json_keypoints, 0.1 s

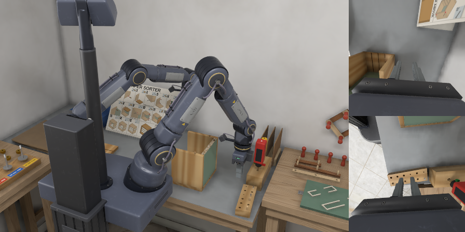R 303 -455 141, 0 1 -100, 100 0 0, 18. L 555 -106 210, 0 1 -100, 100 1 0, 30. Base. Camera -960 -765 1019, 81 39 -43, 43 -90 0
{"right": {"points": [303.7, -456.1, 261.1, 284.3, -455.3, 141.2, 322.5, -455.2, 141.1]}, "left": {"points": [555.6, -107.9, 330.2, 580.0, -106.0, 210.1, 530.2, -106.4, 210.3]}, "base": [0.0, 0.0, 0.000]}

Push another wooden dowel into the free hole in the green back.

{"right": {"points": [292.8, -496.2, 225.0, 273.6, -496.1, 105.1, 311.8, -496.0, 105.0]}, "left": {"points": [555.7, -108.2, 329.6, 580.0, -106.1, 209.5, 530.2, -106.5, 209.7]}, "base": [0.0, -0.1, 0.000]}
